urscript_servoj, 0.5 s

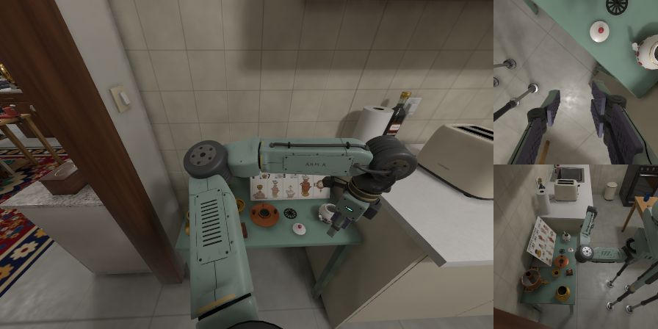R joints -28 106 73 120 -108 -100 35, 562 -214 232, 8 6 -100, 76 -65 2, 40. Torso joints 600. Base. Camera 244 10 648, 82 9 -57, 11 -99 0
servoj([-0.4857, 1.8438, 1.2770, 2.0957, -1.8824, -1.7400, 0.6118])
rq_move(169)
set_torso([0.600])
set_base([0.000, 0.000, 0.0000])

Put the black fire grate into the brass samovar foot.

servoj([-0.5035, 1.7635, 1.4632, 1.8894, -1.7037, -1.6932, 0.6642])
set_torso([0.601])
set_base([0.000, 0.000, -0.0002])
